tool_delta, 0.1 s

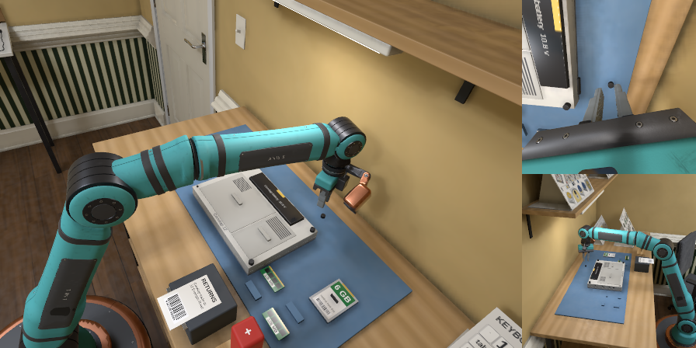R 240 668 640, 0 100 0, 59 0 80, 21. Base. Camera 743, 6 67 74, 100 -8 0

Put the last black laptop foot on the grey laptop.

R487500514500499501500 B500500500
